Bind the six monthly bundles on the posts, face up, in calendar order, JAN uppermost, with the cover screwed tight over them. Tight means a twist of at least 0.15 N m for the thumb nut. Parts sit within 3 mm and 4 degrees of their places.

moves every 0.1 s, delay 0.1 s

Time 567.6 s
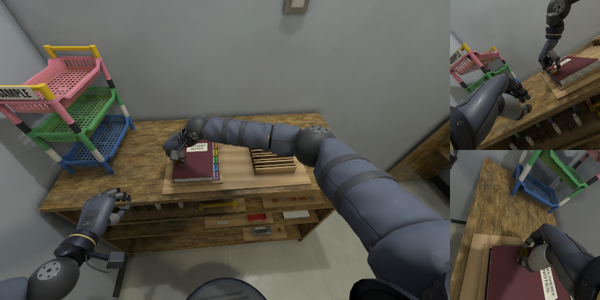C549 R454637359499600500409499542011t516529624i515565626m507545569r490542562l478541556e550577323 L426627311507582557507556418008t515465624i521442626m504442625r488441622l472439609e363572219 E492548

Rt497497500i502503500
Rt490500500i508500500
Rt485504500i513496500
Rt486507500i514493500
Rt493509499i507492499
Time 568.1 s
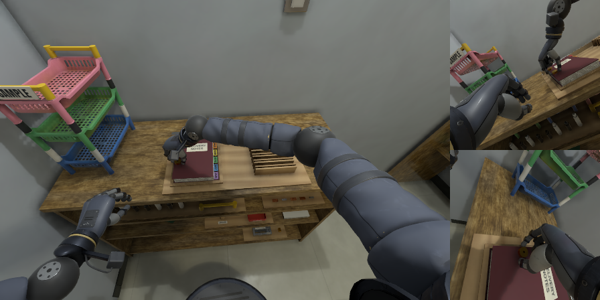C549 R454637359500600500409500542012t504528625i525567626m507545569r490542562l478541556e550577323 L426627311507582557507556418008t515465624i521442626m504442625r488441622l472439609e363572219 E492548

Rt503512499i499489498
Rt510514498i493486496
Rt512514498i493486496
Rt513509499i495490497
Ri495490496
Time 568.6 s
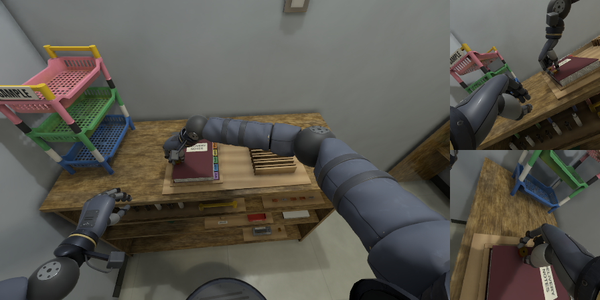C549 R454637359500600500409499542000t501536624i527558625m507545569r490542562l478541556e550577323 L426627311507582557507556418008t515465624i521442626m504442625r488441622l472439609e363572219 E492548

Rt513510497i494490495
Rt514511496i494489495
Ri494489495
Rt513514495i495487495
Ri495486495
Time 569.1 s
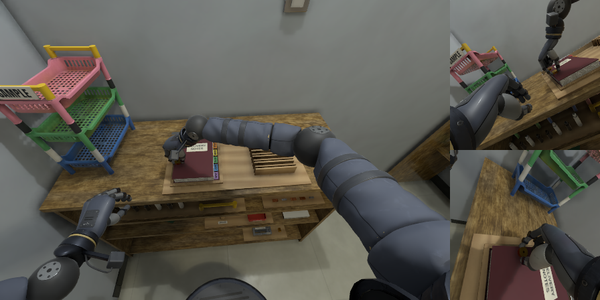C549 R454637359500600500409499542007t509531625i521563626m507545569r490542562l478541556e550577323 L426627311507582557507556418008t515465624i521442626m504442625r488441622l472439609e363572219 E492548

Rt510516494
hold
Rt502498500i499503500
Rt501496500i499505500
Rt499496500i500505500
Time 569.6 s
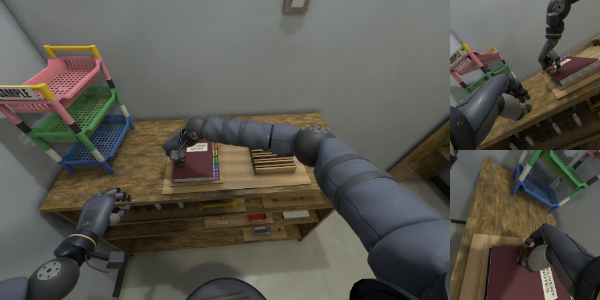C549 R453637359499600500409499542012t516529624i515567626m507545569r490542562l478541556e550577323 L426627311507582557507556418008t515465624i521442626m504442625r488441622l472439609e363572219 E492548

Rt493498500i506502500
Rt487502500i512498500
Rt484506500i514493500
Rt489508499i510492499
Rt499510499i502490498
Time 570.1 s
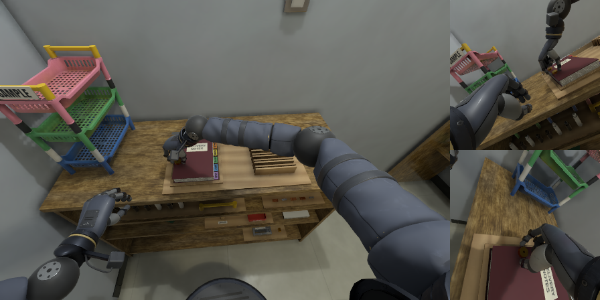C549 R454637359500600500409500542010t501530625i528565626m507545569r490542562l478541556e550577323 L426627311507582557507556418008t515465624i521442626m504442625r488441622l472439609e363572219 E492548

Rt508514499i495487497
Rt512515498i493486496
Rt513510499i494490497
Rt513509499
Rt514509498i495490496
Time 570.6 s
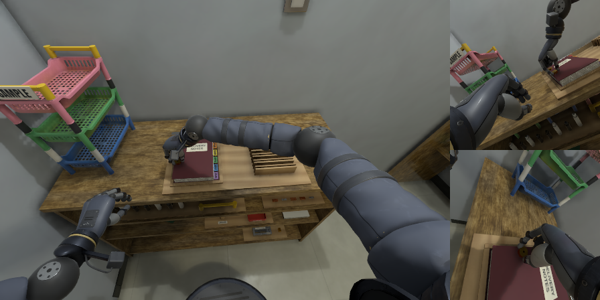C549 R454637359500600500409499542001t502535625i527559625m507545569r490542562l478541556e550577323 L426627311507582557507556418008t515465624i521442626m504442625r488441622l472439609e363572219 E492548

Rt513511496i494490495
Rt513513496i494489495
Rt513514495i494488495
Rt512515495i495487495
Rt511516494
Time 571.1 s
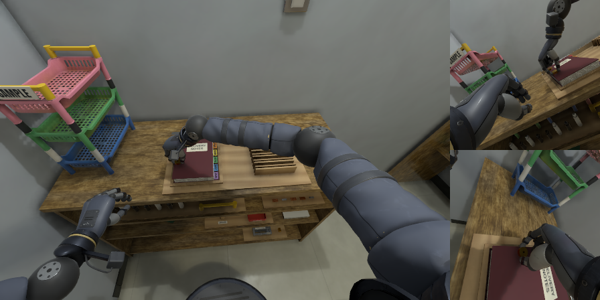C549 R454637359499600500409499542009t511531625i519563626m507545569r490542562l478541556e550577323 L426627311507582557507556418008t515465624i521442626m504442625r488441622l472439609e363572219 E492548

hold
Rt503499499i499501500
Rt501496500i499504500
Rt500496500i499505500
Rt496497500i503503500
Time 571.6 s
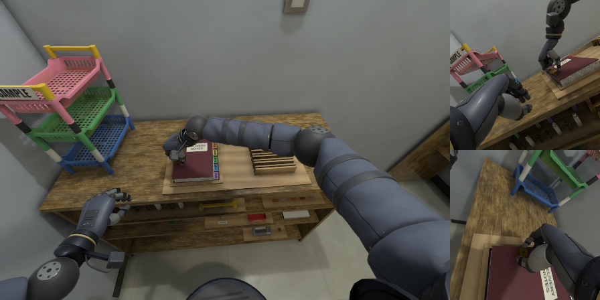C549 R454637359499600500409499542013t516528624i515567625m507545569r490542562l478541556e550577323 L426627311507582557507556418008t515465624i521442626m504442625r488441622l472439609e363572219 E492548

Rt489501500i509499500
Rt485505500i514495500
Rt486508500i513493500
Rt495509499i506492499
Rt504512499i497488498
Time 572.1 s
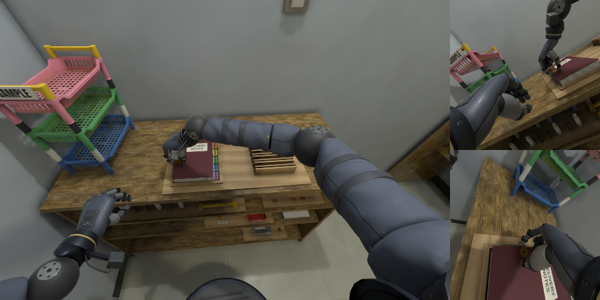C549 R454637359500600500409500542008t500532625i530563626m507545569r490542562l478541556e550577323 L426627311507582557507556418008t515465624i521442626m504442625r488441622l472439609e363572219 E492548

Rt511514498i492485496
R500500500t514510500i494489497
Rt513509499
Rt513510498i495490496
Rt513511497i494490495
